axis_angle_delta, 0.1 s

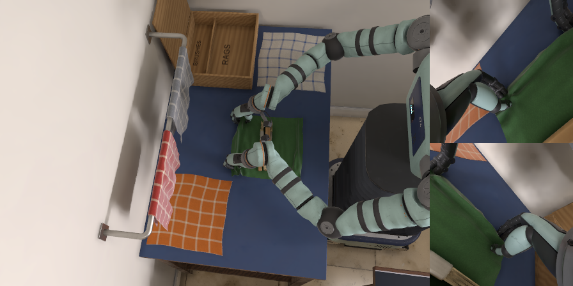R 605 -99 12, 0 0 -100, 100 0 0, 18, tips 12 24 104, 18 56 106, 4 53 105. L 610 77 13, 0 0 -100, -100 0 0, 13, tips 12 -27 105, 18 -52 105, 4 -53 105. Base. Camera 506 538 1364, 13 -37 -92, -99 -12 -9

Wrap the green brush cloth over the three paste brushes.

right position: -0.3 0.0 -0.3; rotation: -0.37 0.93 0.03 0.3; gripper: 0.9; thumb: 0.0 0.4 0.0; index: 0.0 -0.7 -0.1; middle: 0.0 -0.5 0.0
left position: -0.2 0.1 -0.2; rotation: 0.40 0.90 0.18 0.1; gripper: 0.4; thumb: 0.0 -0.5 0.0; index: 0.0 0.6 0.0; middle: 0.0 0.4 0.0
base: 0.0 0.0 0.0
